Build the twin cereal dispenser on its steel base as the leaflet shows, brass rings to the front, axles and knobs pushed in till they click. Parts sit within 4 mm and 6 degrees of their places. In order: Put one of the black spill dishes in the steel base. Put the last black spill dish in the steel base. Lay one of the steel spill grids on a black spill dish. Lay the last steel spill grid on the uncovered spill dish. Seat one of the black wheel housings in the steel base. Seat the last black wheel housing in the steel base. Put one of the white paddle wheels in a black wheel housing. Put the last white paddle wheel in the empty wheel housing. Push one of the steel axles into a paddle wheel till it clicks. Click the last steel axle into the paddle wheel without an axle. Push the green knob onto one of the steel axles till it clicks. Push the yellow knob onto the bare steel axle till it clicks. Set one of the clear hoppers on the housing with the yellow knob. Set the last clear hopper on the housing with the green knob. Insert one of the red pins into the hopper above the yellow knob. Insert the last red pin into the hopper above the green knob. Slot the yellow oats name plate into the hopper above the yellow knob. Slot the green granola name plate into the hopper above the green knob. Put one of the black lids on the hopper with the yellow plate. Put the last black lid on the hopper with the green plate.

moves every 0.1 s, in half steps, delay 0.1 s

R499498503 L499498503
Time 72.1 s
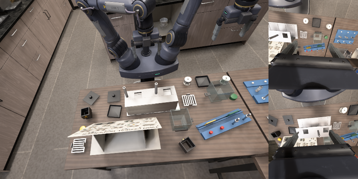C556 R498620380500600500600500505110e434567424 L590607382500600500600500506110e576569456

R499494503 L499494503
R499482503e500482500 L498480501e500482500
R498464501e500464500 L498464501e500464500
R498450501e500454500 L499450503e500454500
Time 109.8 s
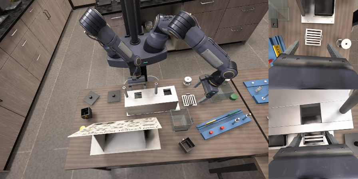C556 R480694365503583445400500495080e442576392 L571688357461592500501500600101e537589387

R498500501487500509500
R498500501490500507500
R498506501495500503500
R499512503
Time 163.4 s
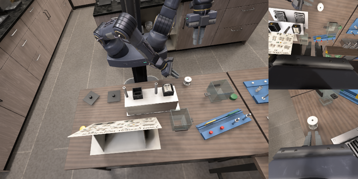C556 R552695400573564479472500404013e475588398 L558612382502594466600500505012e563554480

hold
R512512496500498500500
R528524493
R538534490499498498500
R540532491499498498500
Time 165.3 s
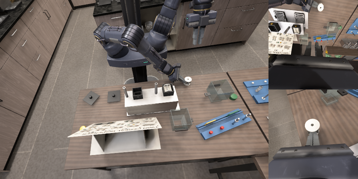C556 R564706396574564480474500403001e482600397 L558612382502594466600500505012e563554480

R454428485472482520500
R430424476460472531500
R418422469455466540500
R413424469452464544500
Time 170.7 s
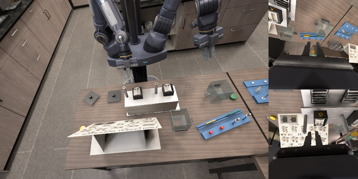C556 R466647358503581442599507515027e433547441 L576630366528591470590486542024e557550457

R382486438516478514512 L576576429488456484504
R382506442513478509500 L575576430486456485500
R386524449513476503508 L573574431484458486504
R387544456510476497500e445524451 L574576432483458484500
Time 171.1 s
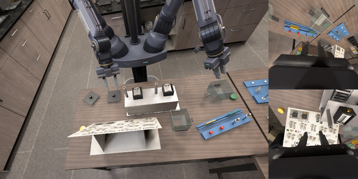C556 R446647347505587450595511529046e419548435 L590644352544586473574482565032e553552438

R394556461506478495508e452526448 L569574432481460485500
R400566465503478492500e451534442 L567574433480460487500
R403570465501480488508e440544438 L569572432479460490500
R404576463497480486500e428556435 L571574432479460490500
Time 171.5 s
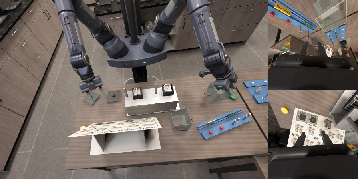C556 R422661338519588457589503546063e404556421 L606662336560577479547487587032e547568406

R410578462495480485503e414570440 L567570431479462490503
R410580457488480486500e398586448 L556562441481466494500
R410576453486480485500e395600458 L545548456485474496500
R410570449481482485500e401608466 L531530472489484496500
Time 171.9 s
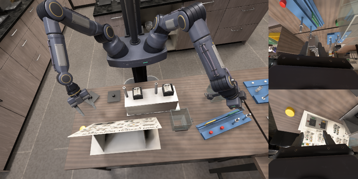C556 R404677328535582455582497558066e385573410 L618675324568572486524496597035e548588390

R410566444480482486500e410618471 L520520481492490497500
R426554450481484489500 L508508489
R442542459484488495500
R462528472487494497500
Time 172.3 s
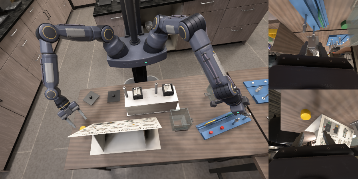C556 R389688318546574450575498566066e372590406 L620678321569571487520499598035e549593388

R479516484492498497500
R490506494496498497500
hold
hold
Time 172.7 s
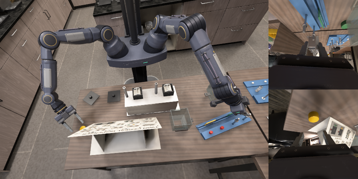C556 R385691315549570448573500568066e368599405 L620678321569571487520499598035e549593388

R501498502
hold
L501498502
R504498503 L503498501
R505498502 L505498502
hold
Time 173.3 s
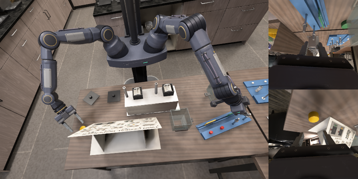C556 R385691315548571448573499568066e368599405 L620677321569571487520499598035e549593388

hold
hold
L518518500497498495500
L536540496496498491500
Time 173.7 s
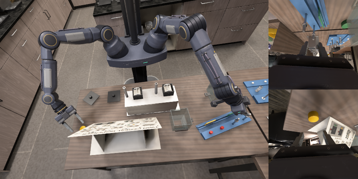C556 R385691315548571448573500568066e368599404 L621677321570571486520499598035e550593388

L547550495
L542542495498500496500
L532530497
L521522498500500500465
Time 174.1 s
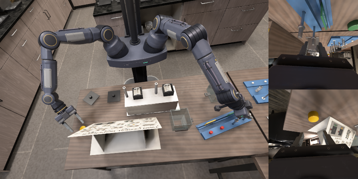C556 R386691315548571448573500568066e368599404 L629687320573567486519500598035e552603384

L512510501
L504504500
hold
hold
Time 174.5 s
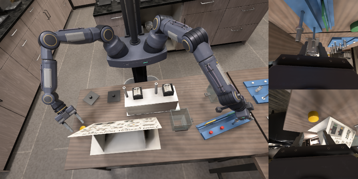C556 R385691315548571448573500568066e368599405 L632689319573567486519500598030e555607384

hold
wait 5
L499500503
hold
hold
